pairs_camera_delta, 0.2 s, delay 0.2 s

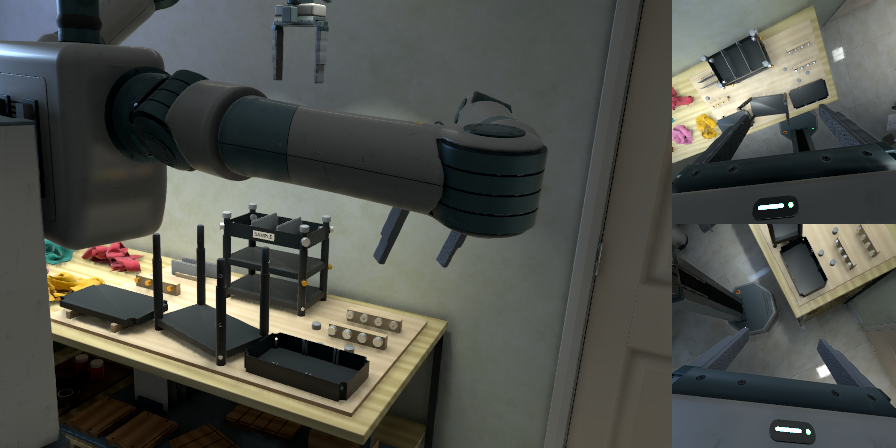R 134 56 1000, -35 83 44, 85 8 53, 128. L -94 -361 1428, -5 96 26, 76 21 -61, 128. Base. Camera 1511, 5 -96 -26

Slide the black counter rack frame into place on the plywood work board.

R: position x=-54 y=+11 z=+81 rotation rx=+9.2 ry=-28.8 rz=-12.5 | L: position x=+0 y=+0 z=+0 rotation rx=+0.0 ry=+0.0 rz=-0.1
